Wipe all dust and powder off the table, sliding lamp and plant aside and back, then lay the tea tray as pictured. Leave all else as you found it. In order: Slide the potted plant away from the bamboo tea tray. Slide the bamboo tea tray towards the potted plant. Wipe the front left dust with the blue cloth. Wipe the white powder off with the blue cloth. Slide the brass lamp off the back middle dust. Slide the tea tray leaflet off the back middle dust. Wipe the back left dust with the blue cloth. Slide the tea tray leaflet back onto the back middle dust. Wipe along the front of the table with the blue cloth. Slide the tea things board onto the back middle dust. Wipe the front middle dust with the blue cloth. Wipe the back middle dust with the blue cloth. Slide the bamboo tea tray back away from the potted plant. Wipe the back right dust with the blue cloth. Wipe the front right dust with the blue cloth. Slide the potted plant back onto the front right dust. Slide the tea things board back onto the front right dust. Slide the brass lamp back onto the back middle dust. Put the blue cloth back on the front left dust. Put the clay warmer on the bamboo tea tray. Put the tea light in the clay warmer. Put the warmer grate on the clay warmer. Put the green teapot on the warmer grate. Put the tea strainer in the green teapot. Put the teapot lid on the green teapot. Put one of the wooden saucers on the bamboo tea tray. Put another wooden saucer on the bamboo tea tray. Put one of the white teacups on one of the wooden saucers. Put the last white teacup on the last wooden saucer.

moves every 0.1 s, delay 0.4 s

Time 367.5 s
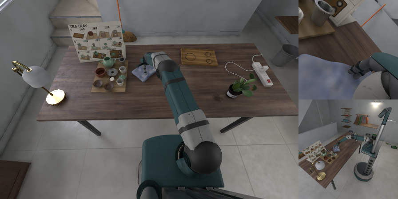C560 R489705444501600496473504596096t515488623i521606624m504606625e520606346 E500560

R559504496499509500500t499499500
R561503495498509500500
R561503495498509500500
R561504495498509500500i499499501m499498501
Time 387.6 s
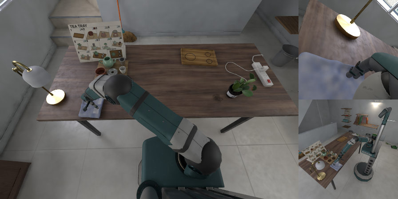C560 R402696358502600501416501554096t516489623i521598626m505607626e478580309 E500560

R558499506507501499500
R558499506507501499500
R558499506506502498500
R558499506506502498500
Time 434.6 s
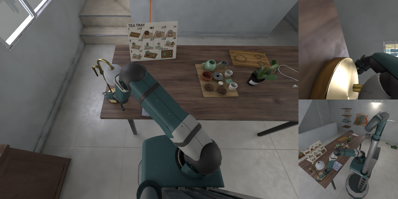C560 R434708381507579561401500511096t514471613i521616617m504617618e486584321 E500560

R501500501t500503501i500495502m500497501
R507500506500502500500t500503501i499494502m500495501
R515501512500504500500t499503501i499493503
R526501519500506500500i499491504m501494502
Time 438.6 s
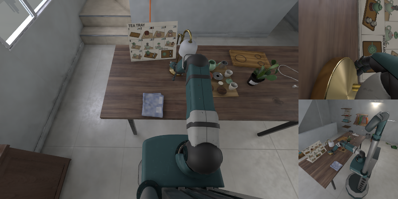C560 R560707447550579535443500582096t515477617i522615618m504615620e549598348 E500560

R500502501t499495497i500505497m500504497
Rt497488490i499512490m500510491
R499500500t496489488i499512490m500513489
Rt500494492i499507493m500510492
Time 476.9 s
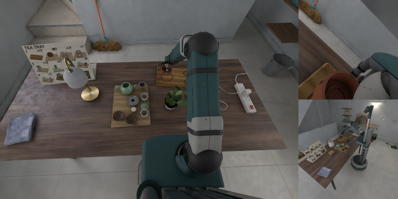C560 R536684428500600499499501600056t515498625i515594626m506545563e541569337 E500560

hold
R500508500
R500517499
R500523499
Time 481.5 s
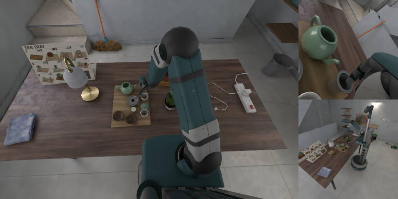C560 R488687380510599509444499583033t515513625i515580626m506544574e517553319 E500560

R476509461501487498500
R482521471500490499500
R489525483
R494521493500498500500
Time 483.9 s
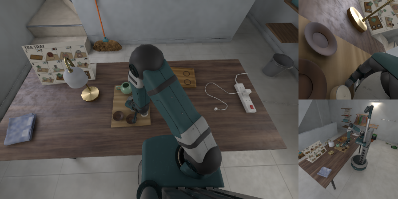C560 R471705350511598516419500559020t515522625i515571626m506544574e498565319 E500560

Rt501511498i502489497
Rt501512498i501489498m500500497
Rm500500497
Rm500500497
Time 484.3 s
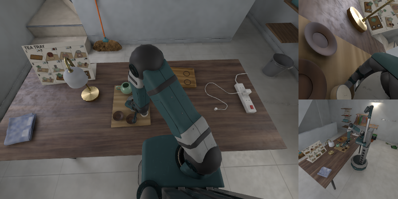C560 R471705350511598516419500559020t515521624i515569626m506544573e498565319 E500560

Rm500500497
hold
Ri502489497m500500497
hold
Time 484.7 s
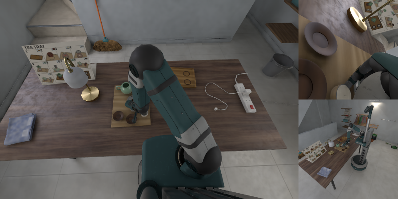C560 R471705350511598516419500559020t515522624i515569626m507544568e498565319 E500560

R500498500t501511498m500500497
R500487500
R501474501
R505464509500503500500m500501499
R511462519500505500500
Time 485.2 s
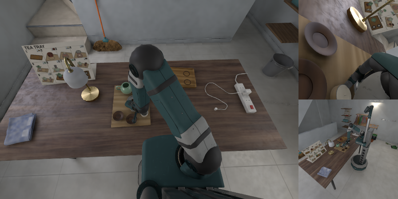C560 R471705350511598516419500559020t515521624i515569625m507544565e498565318 E500560

R518474533500508500500
R525488544500511500500
R528497549500512500500
R529499550500512500500
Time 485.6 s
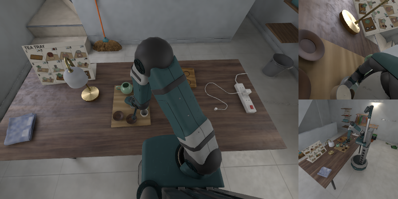C560 R473691354512598515422500562020t515521624i515569625m507545563e505554313 E500560

R530499550500511500500
R530500550500510500500
R530500550501509500500
R531500549501509500500
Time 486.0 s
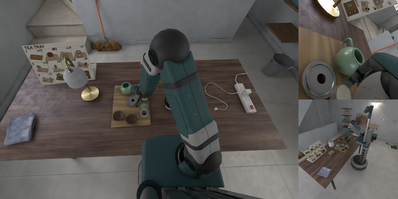C560 R482688370514598513431500573020t515521624i515569625m507545563e512553316 E500560

R535500547500509500500
R538500544500510500500
R541500540501510500500
R544500536501509500500
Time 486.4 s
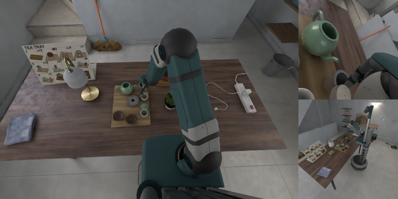C560 R495688393516598510444500583020t515521624i515569625m507545563e521559326 E500560

R546500535501509500500
R547500534501509500500
R546500533500509500500
R544500532500508500500
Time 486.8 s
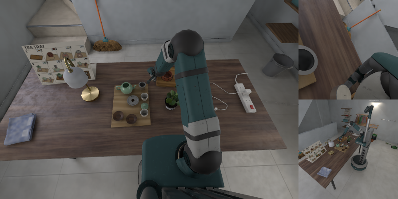C560 R509688409517598508455500589020t515521624i515569625m507545563e527563331 E500560

R535500525501506500500
R524500517501504500500
R513499508
hold
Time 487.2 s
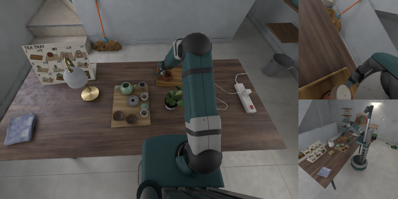C560 R530689424518598505469501595020t515521624i515569625m507545563e538570337 E500560

hold
hold
R500511499
R499521497
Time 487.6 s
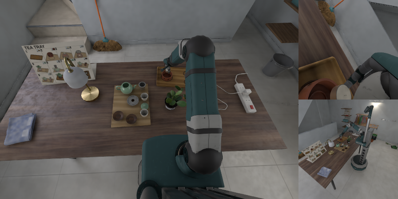C560 R537689429518598505473500596020t515521624i515569625m507545563e540572339 E500560

R499526498
R500524499
R500520499
R500514499t501508499i500492499
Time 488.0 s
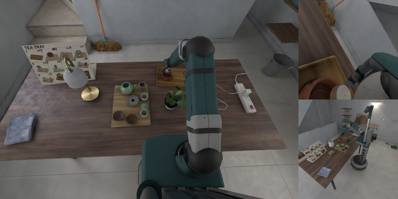C560 R537693428518598505473500596020t515521624i515569625m507545563e540575340 E500560

R500507500t500503500i500497500
Rt500499500i500501500
Rt500497500i501503500
R500500500t500497500i501503500
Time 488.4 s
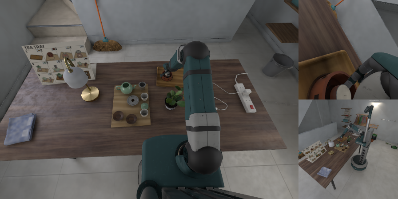C560 R537701428518598505472500596020t515521624i515569625m507545563e540581343 E500560

hold
Ri500503500
Rt500497500
Ri500504500
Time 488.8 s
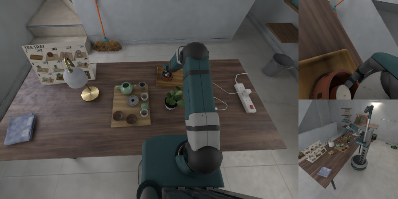C560 R537702428518598505473500596023t515519625i516570626m507545563e540581343 E500560

Rt500496500
Ri499505500
Rt500495500
Ri499506500
Rt500494500i500506500
hold
Rt500493500
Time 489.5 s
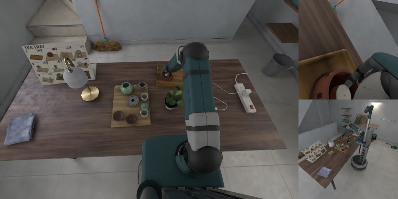C560 R537702428518598505473500596023t515520624i515571625m507545563e540581343 E500560

Ri500507500
Rt500492500
Ri500508501
Rt500492500
Rt500492500i500508501
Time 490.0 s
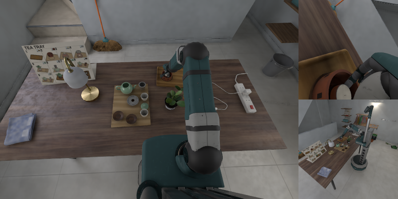C560 R537702428518598506473500596023t515519624i516571625m507545563e540581343 E500560

Rt500491501i500508501
R500495500
R500483500
R495476497500499500500t500479499i500520499m500499504
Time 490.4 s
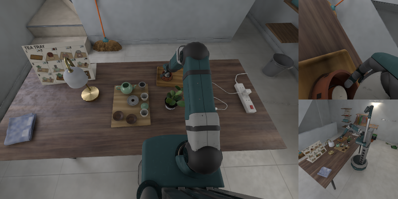C560 R537701428518598506473499596024t515519624i516572625m507545563e540581343 E500560

R487479493500497499500t500470497i500529497m500500506
R477486489500495499500t500477497i500525497m500500506
R468491485500493499500t500489498i500512498m500500506
R462493481500492499500t500499500m500499505
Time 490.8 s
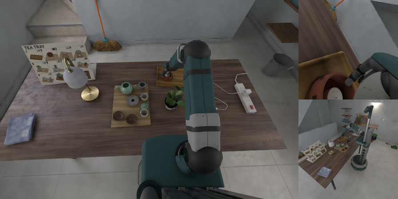C560 R536696428518598506472499596040t515508625i515583626m507545564e540576341 E500560

R459494479500491499500
R459495479500491499500m500500502
R460495478500491499500
R461495476500491499500
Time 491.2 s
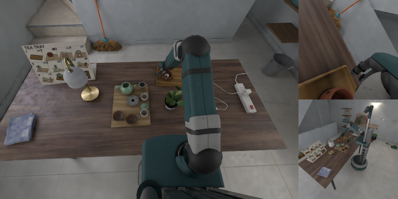C560 R524691422519598508463500593073t515487622i515606623m507544572e534570337 E500560

R462494474500491499500
R463495472500491499500
R465495470501491499500
R467495468501491499500
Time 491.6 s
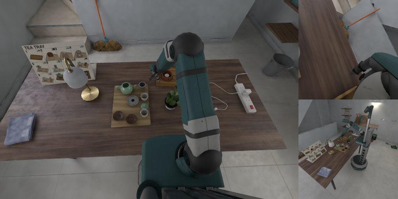C560 R507689413519598511451500587072t515488623i515606623m507544574e527565333 E500560

R469495466500491499500
R471496464500491499500
R472495464501491499500
R472496463501490499500
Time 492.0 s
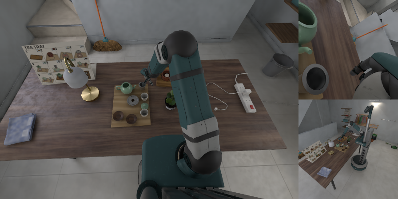C560 R493686400519597515439499579072t515488623i515606623m507544574e520560327 E500560

R472496462500490499500
R473497463500490499500
R474501464500491500500
R477509470500492500500
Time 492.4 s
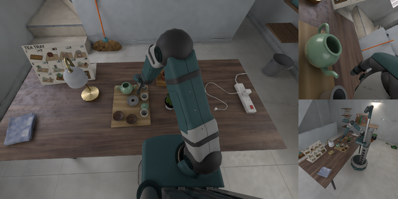C560 R481685386518597519428500570072t515488623i515606623m507544574e514556320 E500560

R483519478500494500500
R490523487500496500500
R495521494
R498513498
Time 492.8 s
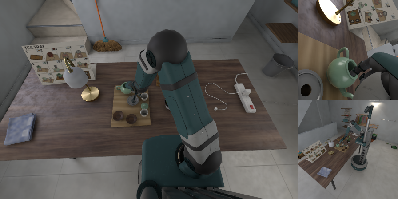C560 R471685372516596522420500560072t515488623i515606623m507544574e509554315 E500560

hold
R500501499
hold
hold
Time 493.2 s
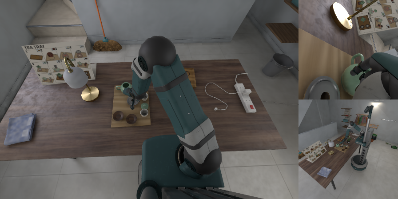C560 R469693368515596522418500557072t515488623i515606623m507544574e505558317 E500560

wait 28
R500508500
R500516500
R500519500
R500517500
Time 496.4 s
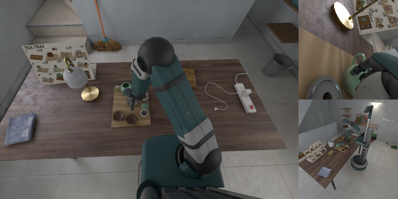C560 R469694368515596522418500557072t515488623i515606623m507544574e504559318 E500560

R500515499
R500512500
R500507500
hold
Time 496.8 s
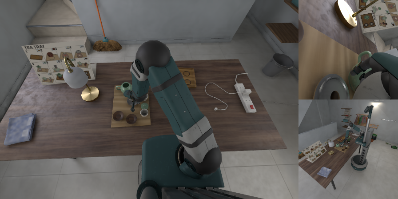C560 R469701368515596522418500557072t515488623i515606623m507544574e502565321 E500560

hold
R500500500t500510501i500490502
Ri500488502
Rt500508501
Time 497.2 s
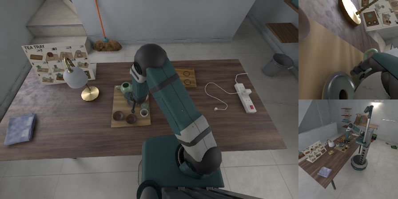C560 R469704368515596522418500557072t515488623i515606623m507544574e501568323 E500560

Rt500504501i500496501
Rt500508501i500493501m500500498
Rt500512501i500489501m500500497
Ri500489501m500500497
Rt500512501i500488501m500500497
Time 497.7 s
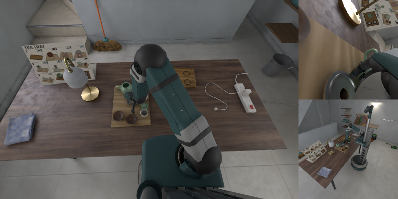C560 R469704368515596522418500557058t515497624i515596625m507544574e501568323 E500560

Rt500511501i500489501m500500497
Rt500510501i500490501m500500497
Rt500509501i500491501m500500497
Rm500500497
Rm500500497
R500498500t500508501i501492501m500500497
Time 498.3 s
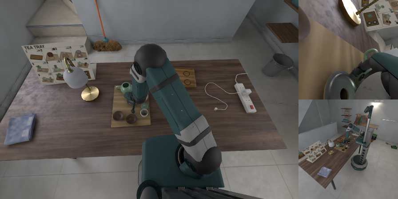C560 R469704368515596522418500557056t515498624i515595625m507544569e501568323 E500560

R500487500
R500474500t500509501m500501498
R501459501
R504452504500501500500t500510501i500491501
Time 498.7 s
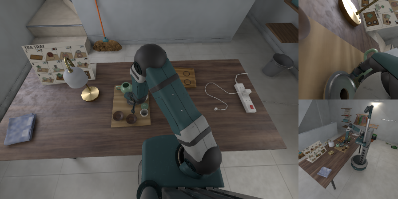C560 R469704368515596522418500557056t515498624i515595625m507544565e501568323 E500560

R511459514500504500500
R518471525500506500500
R525487536500508500500
R530499542500510500500
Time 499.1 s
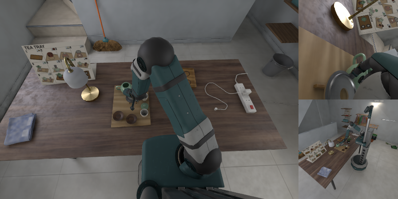C560 R469689369515596522418500557057t515498624i516595625m507545563e506556316 E500560

R532505545499511500500
R533506546500510500500
R534505546501509500500
R534505544500509500500
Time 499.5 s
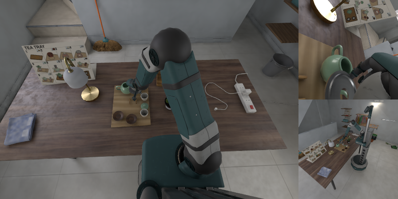C560 R477681380517596521424500565057t515498624i515595625m507545563e512552315 E500560

R536506542500509500500
R539506539501509500500
R544506534501509500500
R547506530501509500500
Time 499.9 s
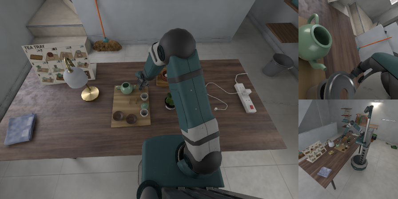C560 R492684401520596517436500577057t515498624i515595625m507545563e520559326 E500560

R549507526500510500500
R550507524500510500500
R550506524501509500500
R547506522501508500500
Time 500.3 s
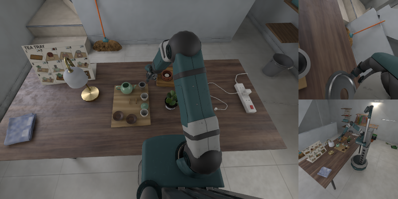C560 R509687415523596514447500585057t515498624i515595625m507545563e527565333 E500560

R537504518500506500500
R526503512500504500500
R514501506
hold
